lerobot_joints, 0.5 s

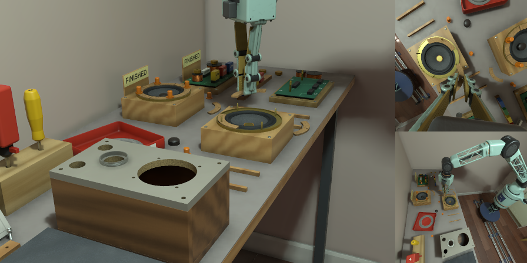R joints 5 57 61 -1 61 -58, 1033 -99 968, 1 -1 -100, 80 -60 1, 18. Torso joints 143. Camera 614 1003 1316, 42 -83 -38, -90 -45 -2
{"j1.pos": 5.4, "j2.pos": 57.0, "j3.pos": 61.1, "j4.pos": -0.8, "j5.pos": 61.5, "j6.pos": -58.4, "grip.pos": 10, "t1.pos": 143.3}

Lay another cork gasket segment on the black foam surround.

{"j1.pos": 2.7, "j2.pos": 57.2, "j3.pos": 61.0, "j4.pos": -0.2, "j5.pos": 61.4, "j6.pos": -48.3, "grip.pos": 9, "t1.pos": 143.2}
